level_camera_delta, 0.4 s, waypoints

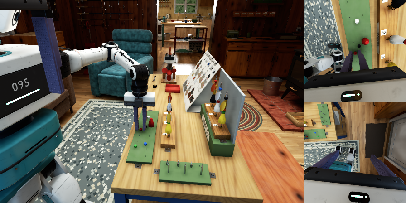R -185 118 243, 0 100 0, -29 0 -96, 128. L -53 486 746, 0 100 0, 100 0 -10, 22. Base. Camera 1318, 0 43 90, 100 0 0

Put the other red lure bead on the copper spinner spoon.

R500500500 L500504500501500500478 B499500500
